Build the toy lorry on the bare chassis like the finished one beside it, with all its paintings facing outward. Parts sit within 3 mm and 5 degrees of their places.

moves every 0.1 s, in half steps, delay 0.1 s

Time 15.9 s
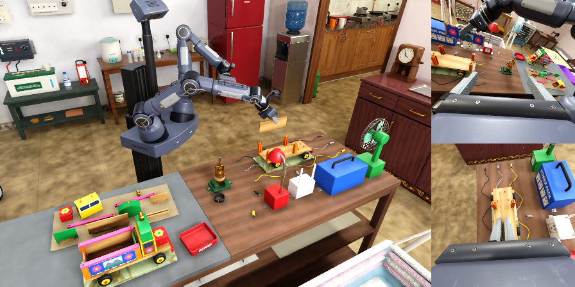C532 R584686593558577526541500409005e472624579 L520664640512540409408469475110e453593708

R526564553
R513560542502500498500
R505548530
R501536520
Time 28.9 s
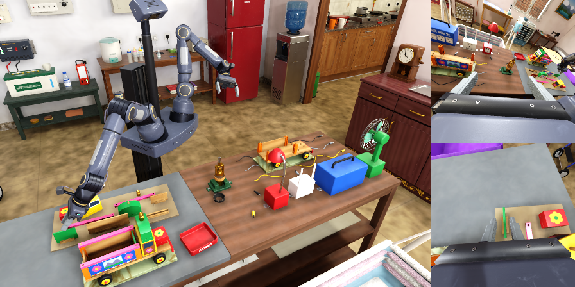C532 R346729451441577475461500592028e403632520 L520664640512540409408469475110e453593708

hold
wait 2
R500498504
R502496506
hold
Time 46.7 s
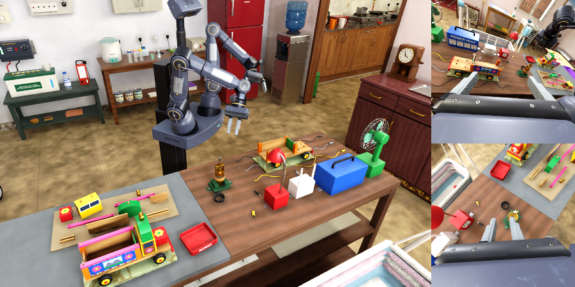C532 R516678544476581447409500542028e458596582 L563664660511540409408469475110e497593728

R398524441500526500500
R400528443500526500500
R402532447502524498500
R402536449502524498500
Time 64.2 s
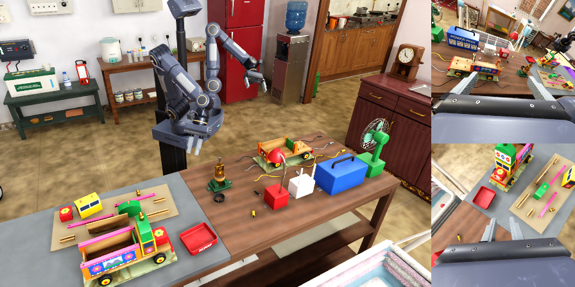C532 R473680507475582448410500543028e438594586 L563664660511540409408469475110e497593728

R396512435498524502500
R398516439498524502500
R398520441498524500500
R394526442498526500500
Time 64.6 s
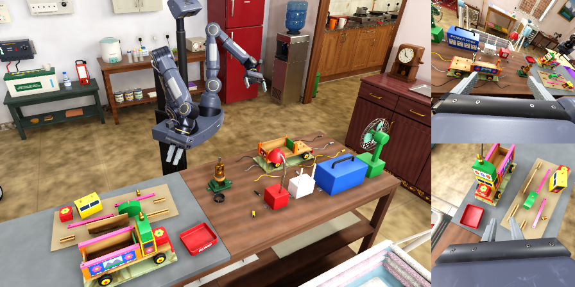C532 R451683494466582453419500559028e440595582 L563664660511540409408469475110e497593728

R394532446498526500500
R396538449500526500500
R400542453500524500500
R398550455498524502500
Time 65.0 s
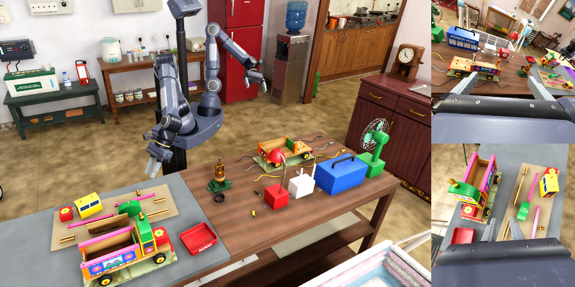C532 R427692481457582462433500574028e446602569 L563664660511540409408469475110e497593728

R403556461498524502500
R405562465498524500500
R407570469498526500500
R411576475500526500500
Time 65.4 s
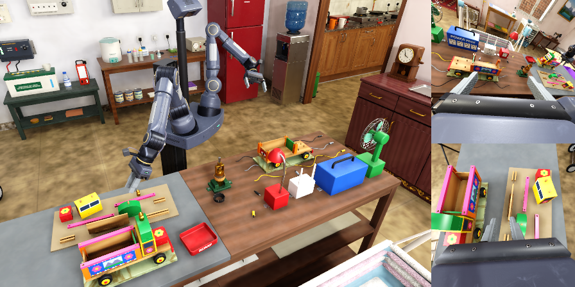C532 R406705473450581469448500585028e447613555 L563664659511540409408469475110e497593728

R419578481500524502500e474570439
R430574488498520502500e466566449
R444566494498516500500e465556463
R458554495e471546475
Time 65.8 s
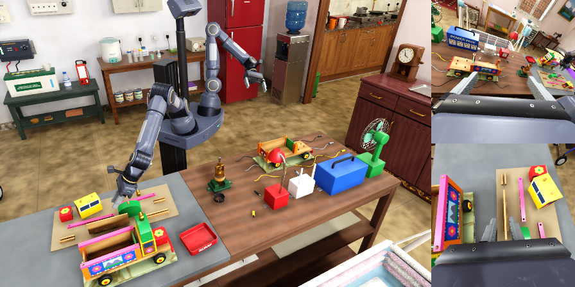C532 R392720469446581477460500592028e442625545 L563664659511540409408469475110e497593728

R468540499
R480526501500500500500
R490512500
R498504502
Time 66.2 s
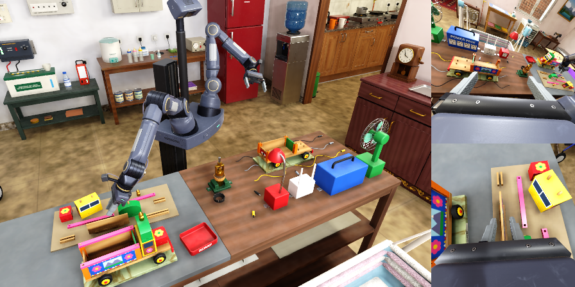C532 R386728469445581478463500593028e438632541 L563664659511540409408469475110e497593728

hold
hold
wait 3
R502498504
hold
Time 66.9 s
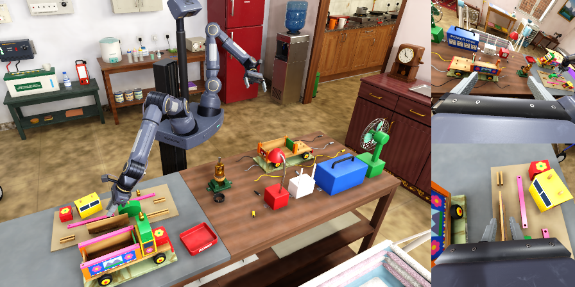C532 R386728469445581478463500593028e437633541 L563664659511540409408469475110e497593728

hold
R500498502
R498512498
R496526494
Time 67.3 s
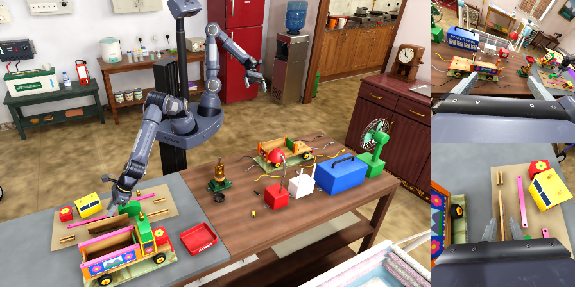C532 R387728469445581478463500593028e438633541 L563664659511540409408469475110e497593728

R490542492
R486548492
R486542496
R490530496
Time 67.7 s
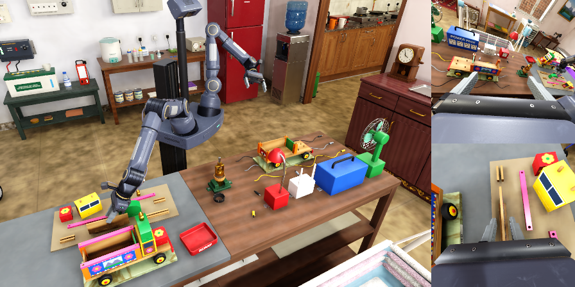C532 R384739467445581478463500593028e436641537 L563664659511540409408469475110e497593728

R494512500
R498502502
hold
R500498502500500500472
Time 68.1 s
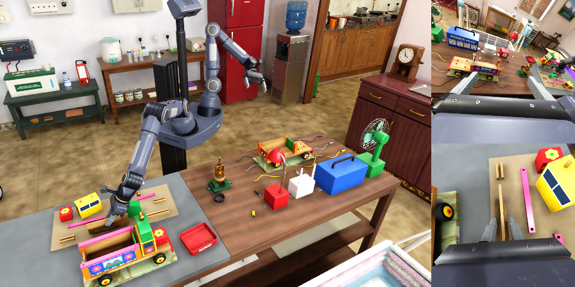C532 R383740466445581478463500593028e436643536 L563664659511540409408469475110e497593728

hold
hold
hold
hold
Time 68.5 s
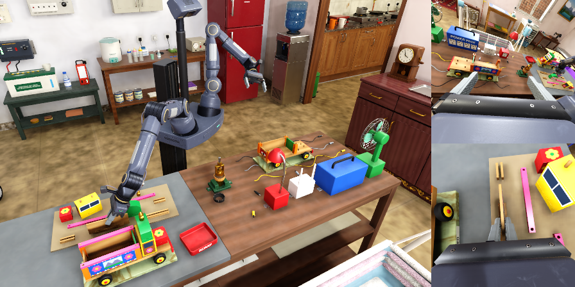C532 R383741466445581478463500593006e436643536 L563664659511540409408469475110e497593728

hold
R500496502
R500488502
R500478502
R500464502
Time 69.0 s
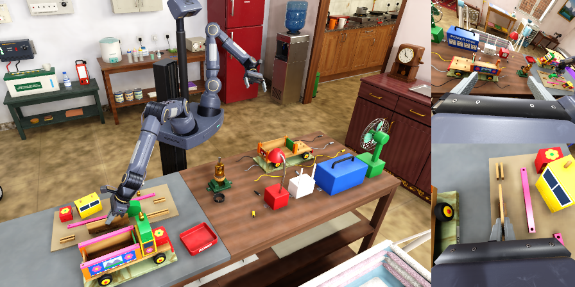C532 R383740466445581478463500593005e436643536 L563664659511540409408469475110e497593728

R500456504
R500454502
R500460502
R500474502
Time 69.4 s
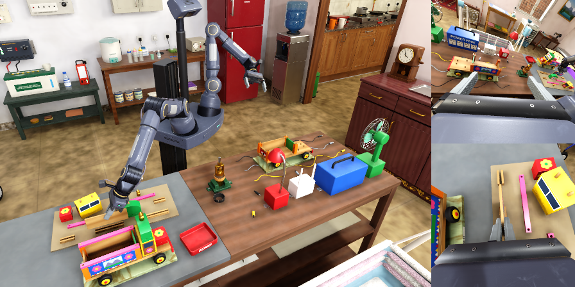C532 R383731466445581478463500593005e435636539 L563664659511540409408469475110e497593728

hold
hold
hold
R506474506
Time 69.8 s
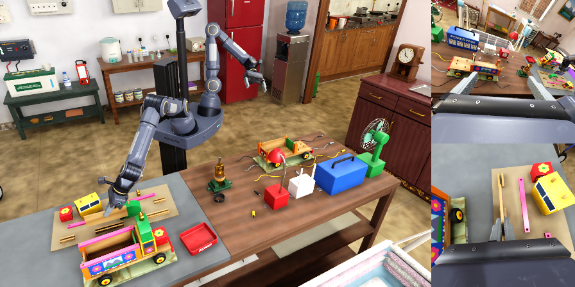C532 R383729466445581478463500593005e435636540 L563664659511540409408469475110e497593728

R516448511498498500500
R531424517498486500500
R541414523500474500500
R553406526502466500500
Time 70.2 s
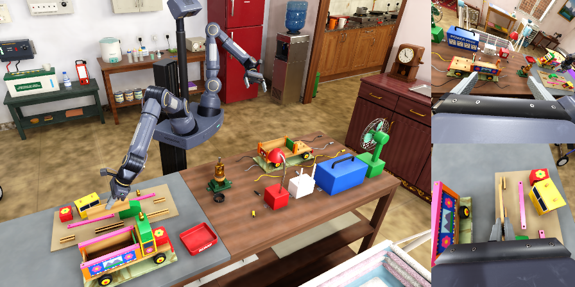C532 R388718469447581474456500590005e436627544 L563664659511540409408469475110e497593728

R563404532502460500500
R571410536500458500500
R577412539500458500500
R583420541500458500500
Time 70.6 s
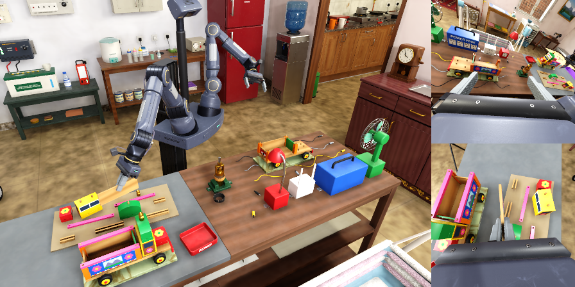C532 R402699475456581460432500574005e437609560 L563664659511540409408469475110e497593728

R590424543500458500500
R594430547500458500500
R594436549502458500500
R598442551502458500500
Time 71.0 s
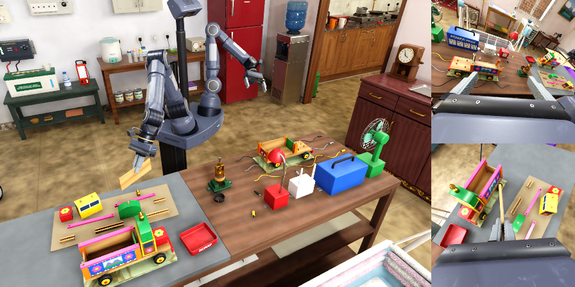C532 R423682485472580448412499547005e434596584 L563664659511540409408469475110e497593728

R602446553502458500500
R604452555502458498500
R604456555500458498500
R604460555500460500500
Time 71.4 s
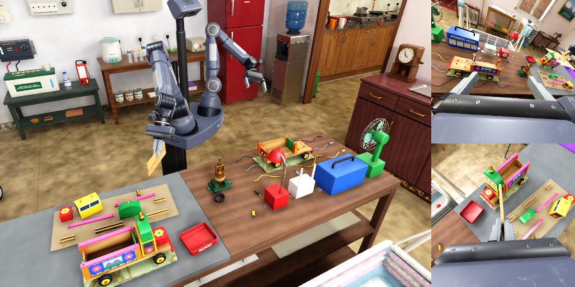C532 R442673495487581442402499521005e432592596 L563664660511540409408469475110e497593728

R608464556502458500500
R610468558502458498500
R608472558502458498500
R610476560502458500500
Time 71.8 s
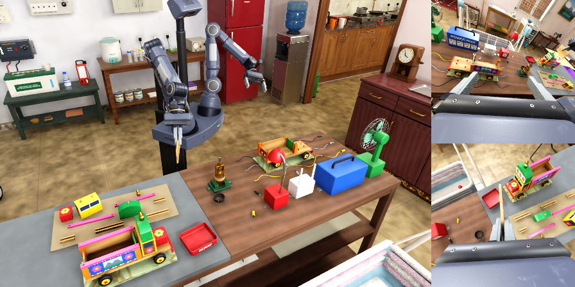C532 R467665509507581442401499487005e426592607 L563664660511540409408469475110e497593728

R610478558500458500500
R612482560500456500500
R610486560500458498500
R608490562502458498500
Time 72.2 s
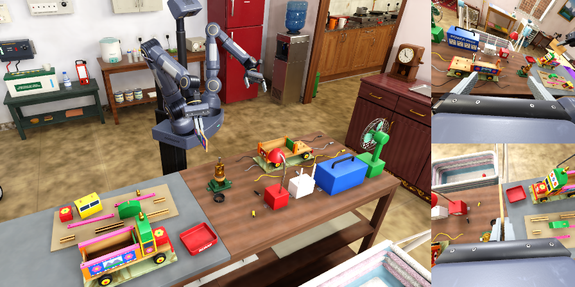C532 R490661521524581446409499458005e423593606 L563664660511540409408469475110e497593728

R612492564502458500500
R612496562500458500500
R610500562500458500500
R610504564500456498500
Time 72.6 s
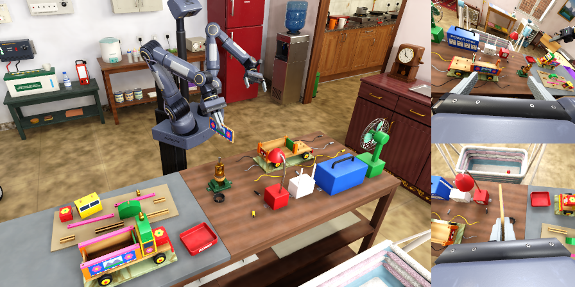C532 R511660533537581455424499436005e424593601 L563664660511540409408469475110e497593728

R608506566502458498500
R604510565502460500500
R608514564500458500500
R604520563500458498500
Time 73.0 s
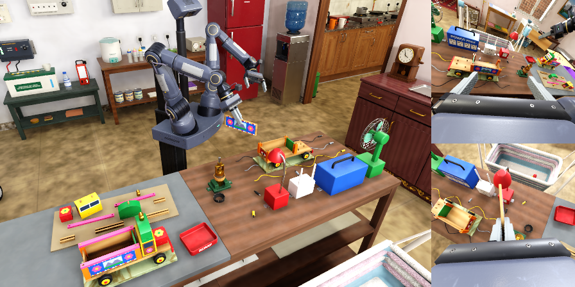C532 R537663548550582470450499413005e435594587 L563664660511540409408469475110e497593728

R604524565500458498500
R602528565500458500500
R600534565500456500500
R596542563502458498500
